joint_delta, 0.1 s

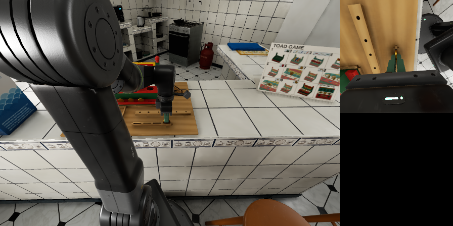R joints 38 13 101 0 66 -98, 301 -274 50, 0 0 -100, -86 51 0, 4. Torso joints 368. Base. Head -32 42. Camera -99 -45 505, 63 -39 -67, -53 -85 0

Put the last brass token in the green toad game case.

R499494495500511501496 B500500500
